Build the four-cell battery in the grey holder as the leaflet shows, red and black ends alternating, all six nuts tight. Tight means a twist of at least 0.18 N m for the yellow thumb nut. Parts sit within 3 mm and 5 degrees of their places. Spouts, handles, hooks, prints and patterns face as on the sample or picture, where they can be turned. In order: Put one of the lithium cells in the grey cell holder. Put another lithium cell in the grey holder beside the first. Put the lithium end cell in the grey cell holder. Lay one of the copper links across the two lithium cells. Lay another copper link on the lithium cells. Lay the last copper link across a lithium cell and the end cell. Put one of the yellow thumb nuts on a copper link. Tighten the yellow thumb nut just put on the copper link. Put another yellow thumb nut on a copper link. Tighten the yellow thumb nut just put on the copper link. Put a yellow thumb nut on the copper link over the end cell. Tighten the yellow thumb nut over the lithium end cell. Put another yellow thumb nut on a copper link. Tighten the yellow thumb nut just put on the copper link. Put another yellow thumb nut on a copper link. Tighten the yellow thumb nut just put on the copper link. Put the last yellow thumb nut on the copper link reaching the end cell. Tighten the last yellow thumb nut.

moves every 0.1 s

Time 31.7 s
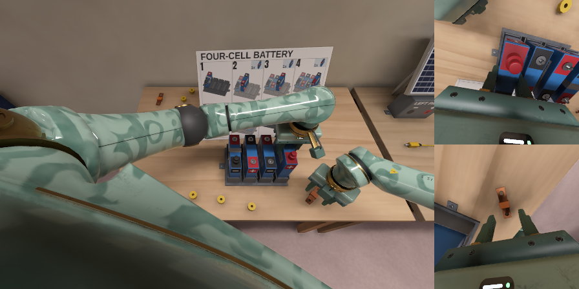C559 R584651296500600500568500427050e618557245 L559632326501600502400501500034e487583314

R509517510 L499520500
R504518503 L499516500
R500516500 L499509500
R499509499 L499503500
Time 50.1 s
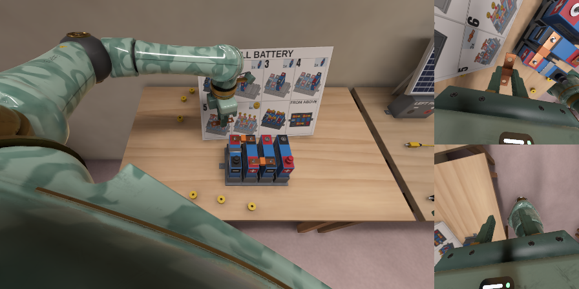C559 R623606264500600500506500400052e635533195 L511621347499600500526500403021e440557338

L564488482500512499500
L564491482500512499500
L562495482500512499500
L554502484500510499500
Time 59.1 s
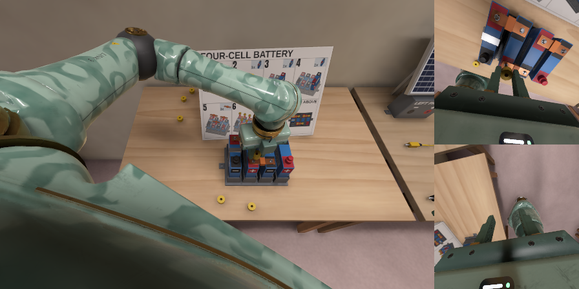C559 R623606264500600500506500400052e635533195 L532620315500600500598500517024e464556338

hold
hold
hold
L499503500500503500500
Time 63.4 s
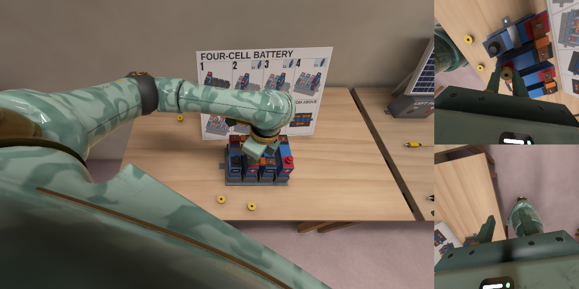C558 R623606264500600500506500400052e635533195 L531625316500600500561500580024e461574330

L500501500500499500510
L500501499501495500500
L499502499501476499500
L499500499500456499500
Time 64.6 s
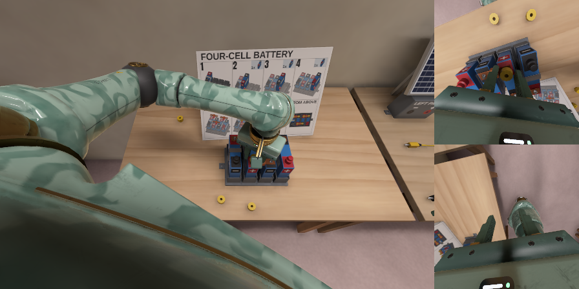C558 R623606264500600500506500400052e635533195 L531626315501600500409501542034e461570333

L500499500500445499500
L500500500500445499500
L500500500500444500500e500498501
L499500500499444500500
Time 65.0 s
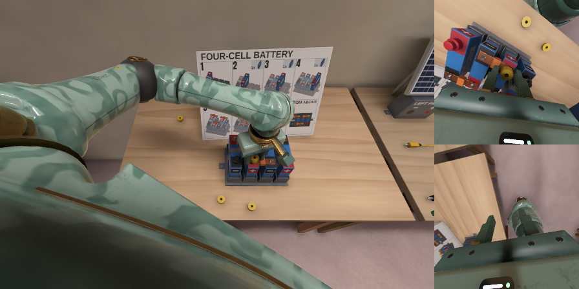C558 R623606264500600500506500400052e635533195 L532626315501600501408501461034e461568334

L500499499499445500500
L500499500500445500500
L500499500500445500500
L500500500499445500500
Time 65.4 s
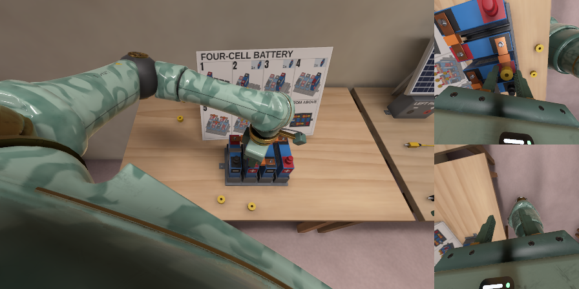C558 R623606264500600500506500400052e635533195 L531626315501600501466501406034e462565335

L500500499499444500500
L499499500500445500500e500498501
L499499500500445499500
L500500500500445499500
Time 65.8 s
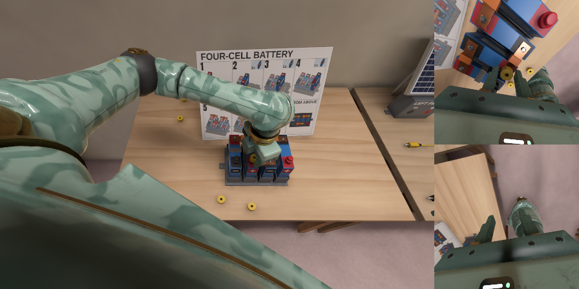C558 R623606264500600500506500400052e635533195 L531626315501600500546500411034e462564336

L500500500499445500500
L500500499499448500500
L500499500500464500500
L500499500500482500466
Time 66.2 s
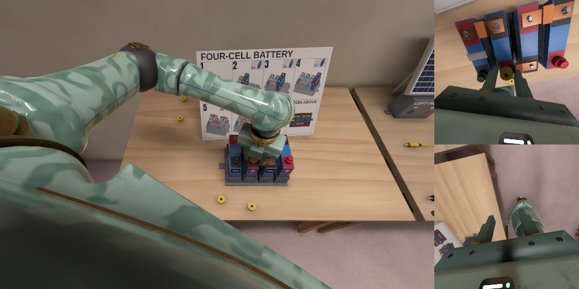C559 R623606264500600500506500400052e635533195 L531626315501600500593500463034e463562336

hold
L499500499500501499500
hold
L500500499500501500500
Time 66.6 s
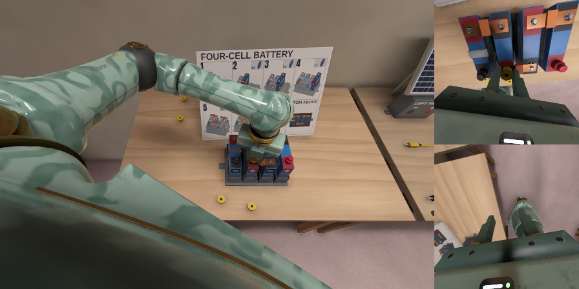C559 R623606264500600500506500400052e635533195 L531626315501600500594499466024e462562336

hold
hold
L499500500500523500500
L499500500500545500500
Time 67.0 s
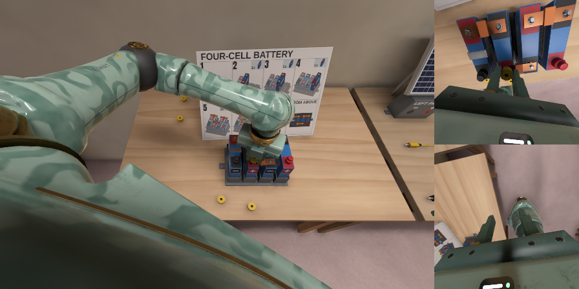C559 R623606264500600500506500400052e635533195 L531626315501600500589499454024e462562336

L499500500500554500500e498507497
L500500500501556500500
L500500500501556500500
L499500500501556500500
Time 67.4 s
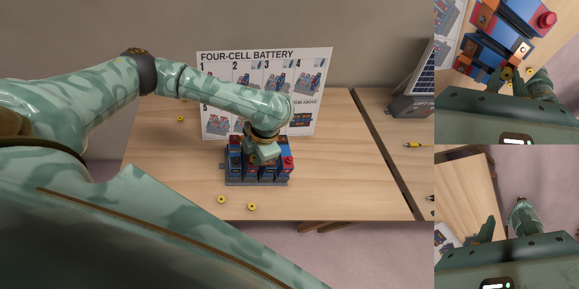C558 R623607264500600500506500400052e635533195 L532626315501600500526500404024e462564335

L499500500501555500500
L499500500501555500500e500507497
L500500500501556500500
L500500500501557500500
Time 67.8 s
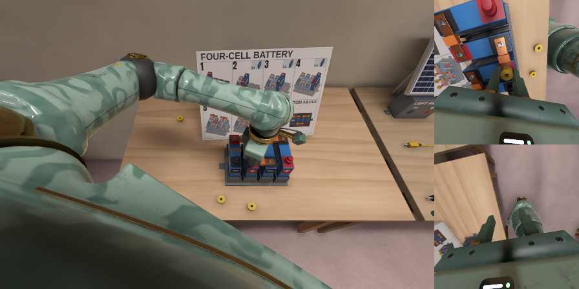C558 R623606264500600500506500400052e635533195 L531626315501600499447500415024e461567334

L500500500502556500500
L499500500501556500500
L499500500501556500500e499507497
L500500500501556500500
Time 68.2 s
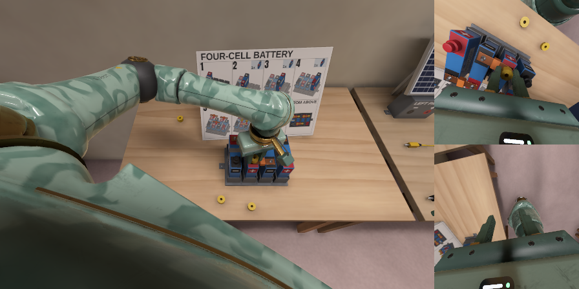C558 R623606264500600500506500400052e635533195 L531626315501600499401500484024e461568334

L500500500501556500500
L500500500501556499500
L499499500501556499500
L500499500501556499500e497507496
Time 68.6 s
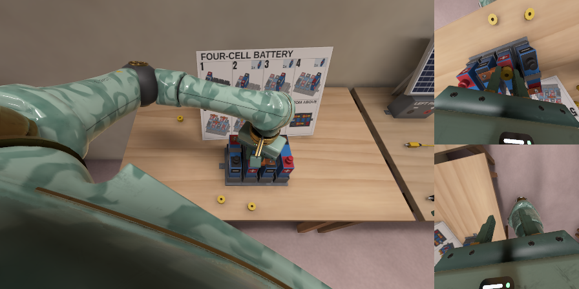C558 R623606264500600500506500400052e635533195 L531626315500600500422500563024e461570333

L500500500501555499500
L500500500501556499500
L500499499501557499500
L500500499500557500500
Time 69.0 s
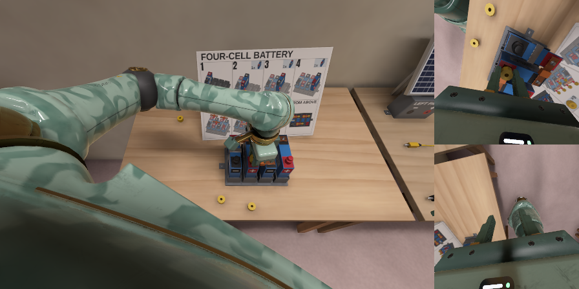C559 R623607264500600500506500400052e635533195 L531626315501600500494500600024e460572331

L500500499500556500500e499507496
L500499499500551500500
L500499499500532500500
L500499500500512499500
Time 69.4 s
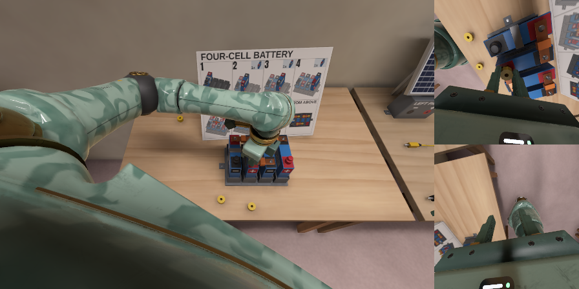C559 R623607264500600500506500400052e635533195 L531626315500600501559499581024e461574330

hold
hold
L500499499500499500510
L500499499500495500500
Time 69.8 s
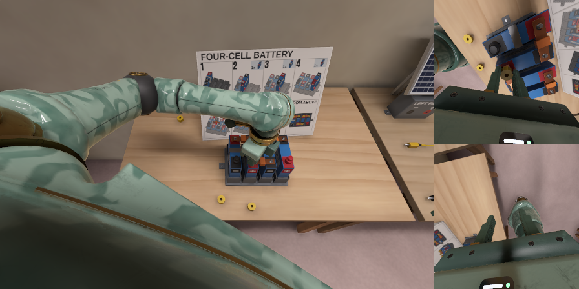C559 R623606264500600500506500400052e635533195 L531626315501600501560499580029e460574330

L500499500500476500500
L499500500500456499500
L499500500500447499500
L500500500499445500500e500498502
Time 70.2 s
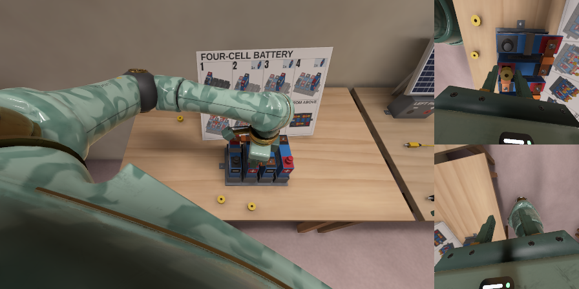C558 R623607264500600500506500400052e635533195 L531626315501600501510499599034e460573331

L500500500499444500500
L500499500500444500500
L500499500500444500500
L500500499500445500500
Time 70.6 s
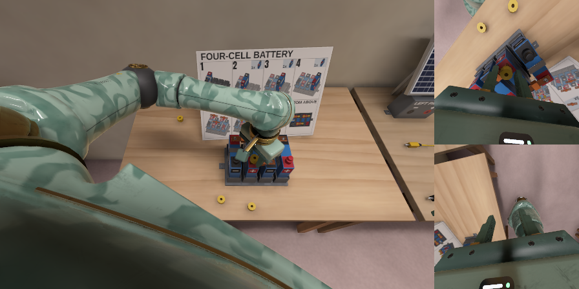C558 R623606264500600500506500400052e635533195 L531626315501600500433500574034e461571332

L499500500500445500500
L500499500500445499500e499498501
L499499500500444499500
L499500500499445500500
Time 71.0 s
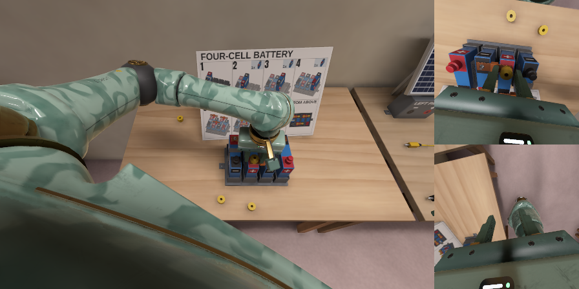C558 R623606264500600500506500400052e635533195 L531626315501600501400501501034e461569333

L500500500499445500500
L501499500500445500500
L500499499500445500500
L500499499499445500500
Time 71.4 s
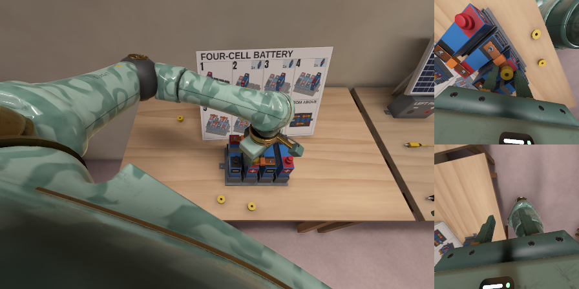C559 R623606264500600500506500400052e635533195 L531626315501600500431501427034e461566334

L499500500499445500500e500498501
L500500500500444500500
L500499500500445500500
L500499500500445499500
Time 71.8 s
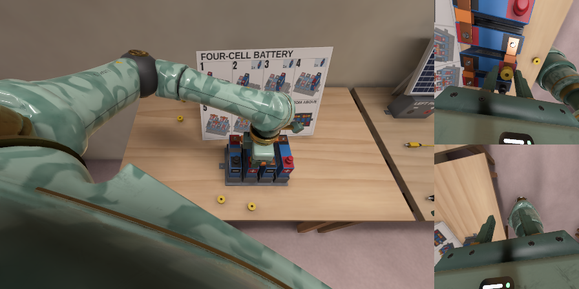C559 R623606264500600500506500400052e635533195 L532626315501600500506500400034e462565335

L499500500500444499500
L499500500499444500500
L500499500499445500500
L501499499500448499500e501498501
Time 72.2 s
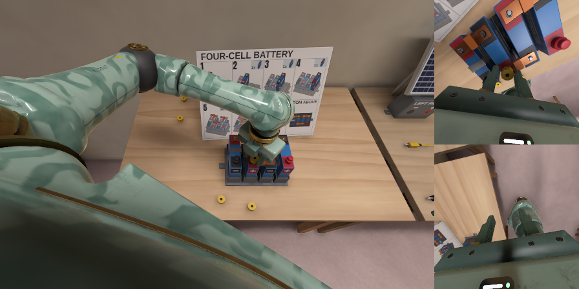C559 R623606264500600500506500400052e635533195 L531626315501600500578500438034e462562336

L500500499500465500500
L499500500499483500466
hold
L499499500500504500500
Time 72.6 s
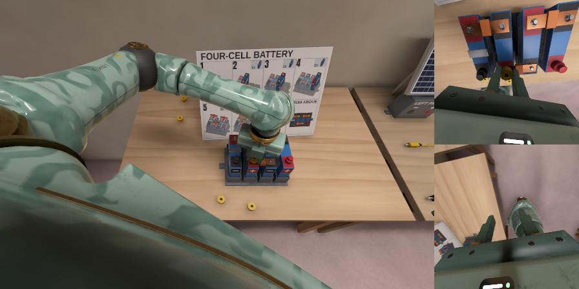C558 R623606264500600500506500400052e635533195 L531626315501600500595499468023e462562336

L500500499501524500500
L500500499501544500500
L499500500500554500500
L499500500501556500500
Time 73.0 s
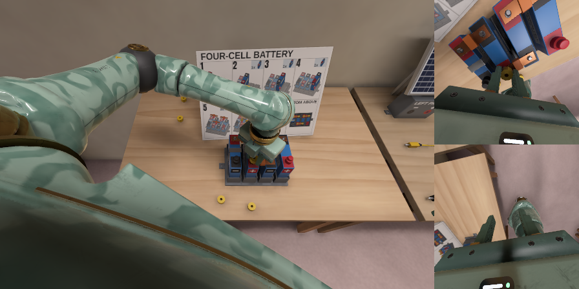C559 R623606264500600500506500400052e635533195 L531626315501600500563499423023e462563336

L499500500501556500500e498507497
L499500500501556500500
L499500500501556500500
L499500500501556501500
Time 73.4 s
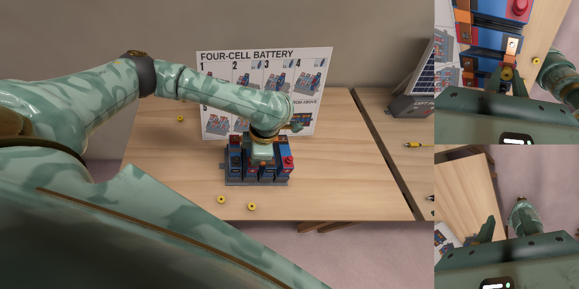C558 R623606264500600500506500400052e635533195 L531626315501600499485500401023e461565335

L500500500501556501500
L499499500501556500500e499507497
L499499500501556500500
L499499500501556500500
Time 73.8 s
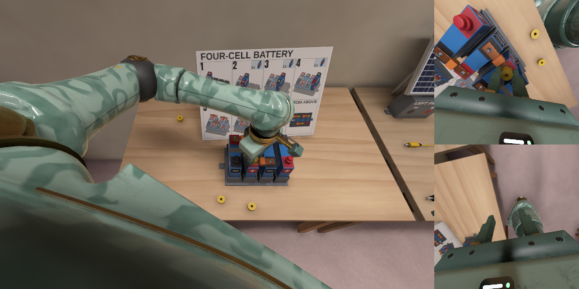C559 R623606264500600500506500400052e635533195 L531626315501600499417500445023e461568334

L500499500501556500500
L500499500501556500500
L500499500501556500500
L500499500501556499500e498507496
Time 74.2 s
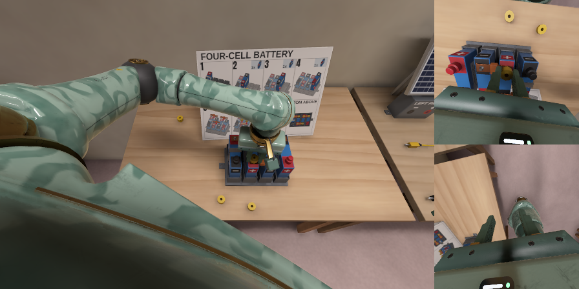C559 R623606264500600500506500400052e635533195 L531626315500600500403500525023e461569333

L500499500501556499500
L499499500501556499500
L500499500500556500500
L500499500500556500500
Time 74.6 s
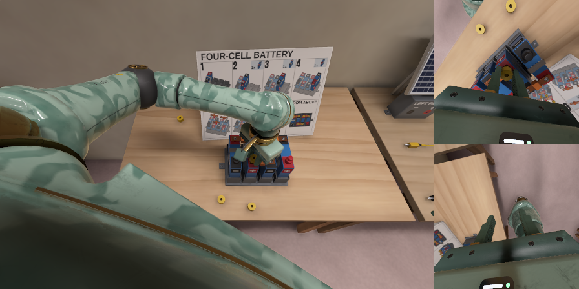C559 R623606264500600500506500400052e635533195 L531626315501600500454500589023e461571332

L500499499500556500500e499507496
L500499499500556499500
L500499499500556500500
L500499499500552500500
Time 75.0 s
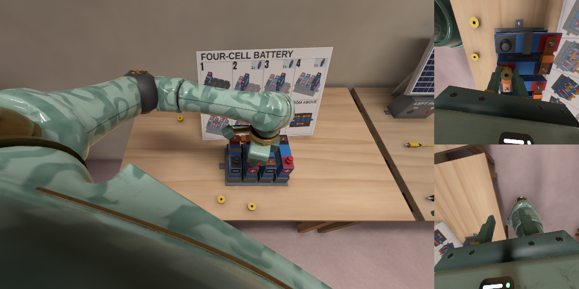C559 R623606264500600500506500400052e635533195 L531626315501600501535499594023e461574331

L500499499500533500500
L500499499500512500500
hold
hold
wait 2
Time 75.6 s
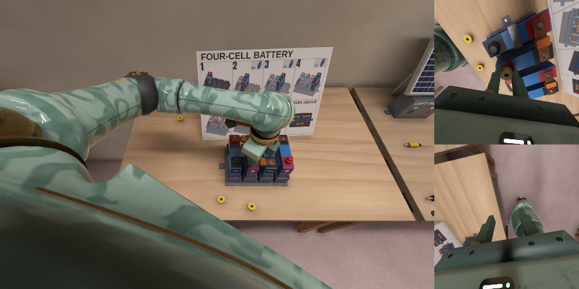C559 R623606264500600500506500400052e635533195 L532626315501600501560499580023e461574330

L499499499500499500511
L499499499500495500500
L500499500500476500500
L500500501500456499500e499499501
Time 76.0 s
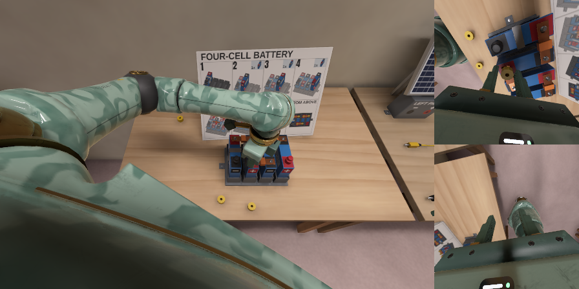C558 R623606264500600500506500400052e635533195 L531626315501600500547499588034e461573331

L500500501500446499500
L499500500499445500500
L499499499499445500500
L500500499500445500500
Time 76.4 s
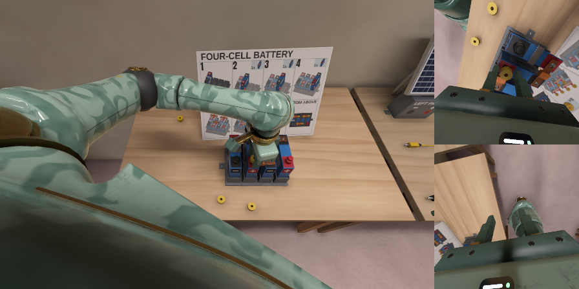C558 R623606264500600500506500400052e635533195 L531626315501600500469500595034e460572332

L500499500500445500500
L500499500500444500500e500498502
L500499500500445499500
L500500500500445500500
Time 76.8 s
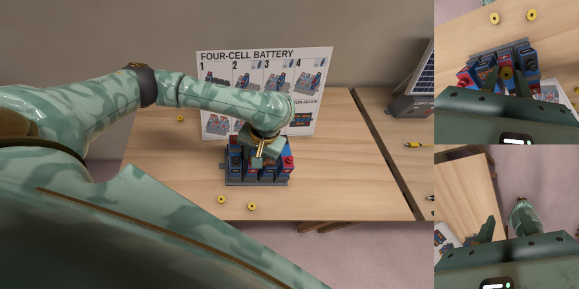C559 R623606264500600500506500400052e635533195 L531626315501600500409501542034e461570333

L499500500500444500500
L499500500499445500500
L500499500499445499500
L500499500500445500500
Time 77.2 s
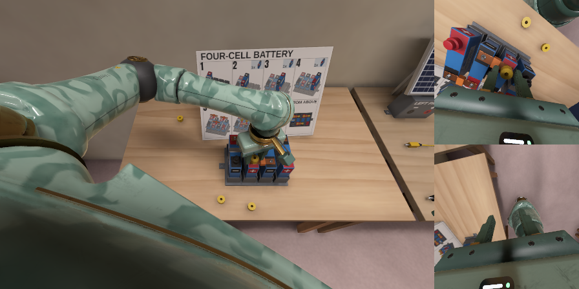C558 R623606264500600500506500400052e635533195 L531626315501600500408501460034e461567334

L500500499500446500500e501497501
L500499500500445500500
L499499500499444500500
L500500500499444500500
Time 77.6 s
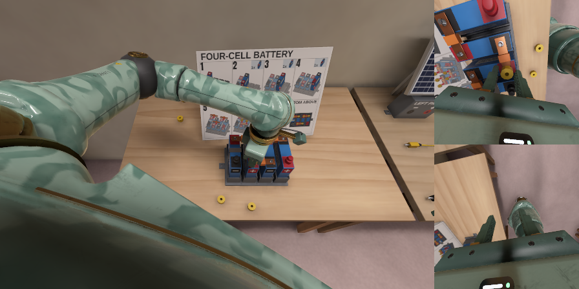C558 R623606264500600500506500400052e635533195 L531626315501600500467501406034e461565335

L500500500500445499500
L500499500500446500500
L500499499499445500500e500498501
L500500499499445499500
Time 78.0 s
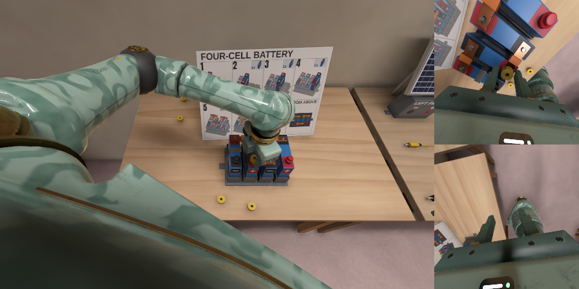C558 R623606264500600500506500400052e635533195 L531626315501600500546500411034e462563336

L499500500500445499500
L499499500500448500500
L500499500499464500500
L500500500500482500466
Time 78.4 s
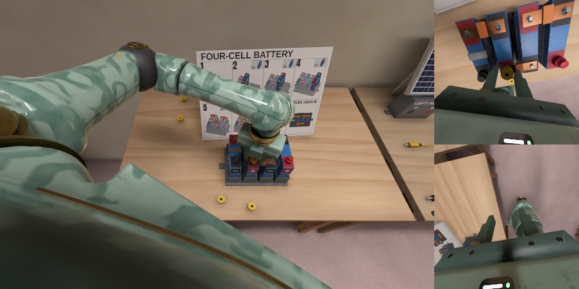C558 R623606264500600500506500400052e635533195 L531626315501600500593499463034e462562336

hold
L500499499500504500500
L500499499500525500500
L500499499500544500500
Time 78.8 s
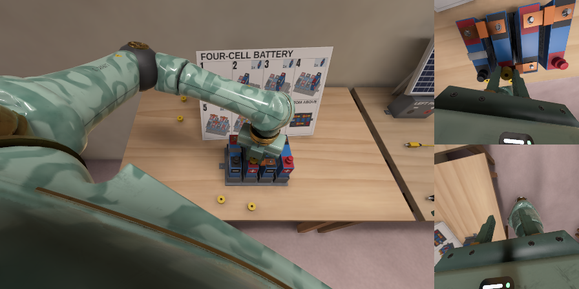C559 R623606264500600500506500400052e635533195 L531626315501600500589499454024e462562336

L499499499500553500500
L499499500501555500500e498508497
L499499500501556500500
L499499500501556501500
